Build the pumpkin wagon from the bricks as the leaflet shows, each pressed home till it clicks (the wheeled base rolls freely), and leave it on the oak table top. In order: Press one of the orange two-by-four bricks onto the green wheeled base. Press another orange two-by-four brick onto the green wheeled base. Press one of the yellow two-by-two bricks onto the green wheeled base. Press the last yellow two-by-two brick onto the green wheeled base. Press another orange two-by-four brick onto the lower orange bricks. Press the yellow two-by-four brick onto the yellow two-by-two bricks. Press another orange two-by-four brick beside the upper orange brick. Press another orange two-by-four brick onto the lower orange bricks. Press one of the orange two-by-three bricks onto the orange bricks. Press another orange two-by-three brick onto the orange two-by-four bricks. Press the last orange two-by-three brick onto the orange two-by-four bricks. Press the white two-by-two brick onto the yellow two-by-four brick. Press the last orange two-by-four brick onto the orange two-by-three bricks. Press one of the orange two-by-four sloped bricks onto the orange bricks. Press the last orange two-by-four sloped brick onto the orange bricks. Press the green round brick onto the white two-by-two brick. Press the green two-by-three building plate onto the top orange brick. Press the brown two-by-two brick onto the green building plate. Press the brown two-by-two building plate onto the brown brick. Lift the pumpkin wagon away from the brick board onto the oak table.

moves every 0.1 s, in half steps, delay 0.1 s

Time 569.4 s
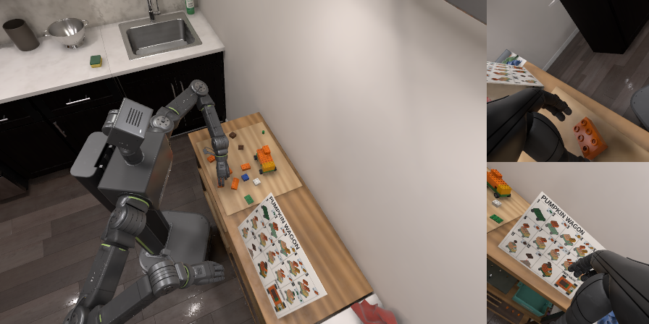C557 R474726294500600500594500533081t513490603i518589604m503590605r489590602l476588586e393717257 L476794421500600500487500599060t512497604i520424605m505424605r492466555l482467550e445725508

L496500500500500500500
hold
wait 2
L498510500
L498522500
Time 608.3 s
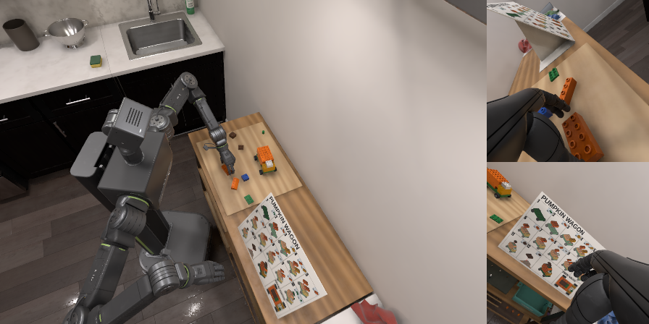C557 R474726294500600500594500533081t513490603i518589604m503590605r489590602l476588586e393717257 L484800442500600500442500581069t512501604i520419606m505419605r492466555l482467550e433718513

Lt500494500i500504500m500505500
Lt500494500i500504500m500505500
Lt500494500i500504500m500505500
L498500500t500499500i500504500m501500500
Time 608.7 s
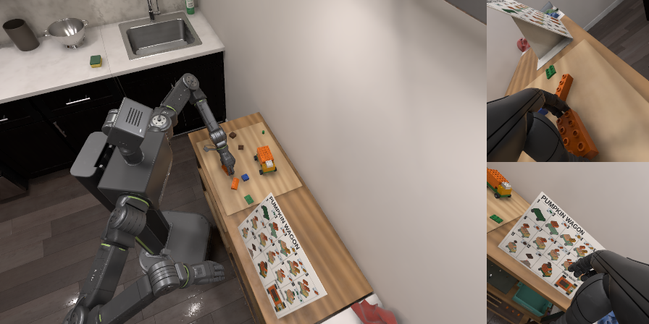C557 R474726294500600500594500533081t513490603i518589604m503590605r489590602l476588586e393716257 L484802442500600500442500581061t512497604i520424605m505424605r492466555l482467550e433719512

Lt500492500i500502500m500503499
Lt501483500i499506501m500507500r500500498l500500498
Lt501476498i499509500m500510499l501500498
Lt501478498r500500497
L498492500i499511500m500511499l501500498
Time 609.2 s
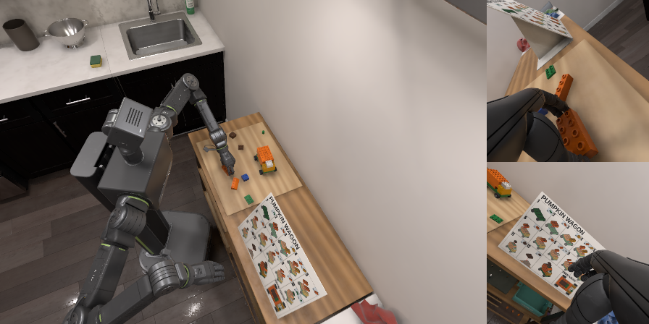C557 R474726294500600500594500533081t513490603i518589604m503590605r489590602l476588586e393716257 L484802442500600500442500581058t512495604i520424605m505423605r492466553l483467548e433719512

L498476500r500500498
L504454502500496500500r500500498l500500498
L516436506500488500500
L532432509500478500500i500511500r500500498l500500498
